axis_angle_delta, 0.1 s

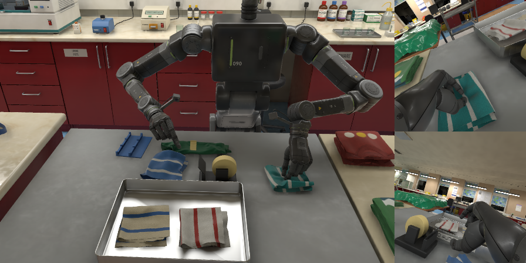R 460 -262 927, 60 53 -60, 71 0 70, 37, tips 15 11 124, 15 82 125, 6 44 74, -10 40 66, -21 39 59. L 483 106 816, 4 -26 -97, -99 -13 -1, 0, tips 16 -36 123, 16 -58 125, 6 -44 68, -10 -41 61, -21 -40 55. Base. Camera 1394 -168 1520, -86 -2 -51, -3 100 0

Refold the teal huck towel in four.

right position: 0.0 0.0 0.0; gripper: 3.7; thumb: 0.0 0.0 0.0; index: 0.0 0.0 0.0; middle: 0.0 0.0 0.0; ring: 0.0 0.0 -0.1; little: 0.0 0.0 0.0
left position: -1.0 -0.3 -0.1; rotation: 0.01 0.01 -1.00 5.5; gripper: 0.3; thumb: -0.1 0.2 0.1; middle: 0.0 0.0 0.2; ring: 0.0 0.0 0.1; little: 0.0 0.1 0.2
base: 0.0 0.0 0.0
